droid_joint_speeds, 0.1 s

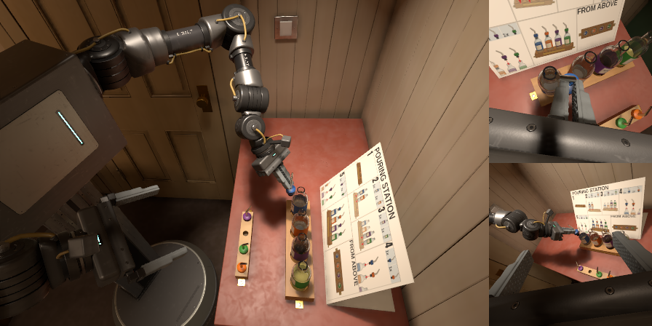R joints 76 30 -52 139 -64 -24 -42, 444 7 515, 37 84 -40, 81 -50 -31, 110. L joints 80 67 -111 120 -24 -39 -71, 526 360 224, 64 -12 -75, -18 -98 1, 7. Torso joints 917. Base. Camera 709 -110 944, -37 52 -77, 87 49 -8

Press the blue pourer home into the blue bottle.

[0.00, -0.01, 0.00, 0.00, 0.00, 0.00, 0.00, 0.00, 0.16, -0.09, 0.10, -0.08, -0.56, -0.16, 0.90, 1.00, 0.000, 0.000, 0.000, 0.00]
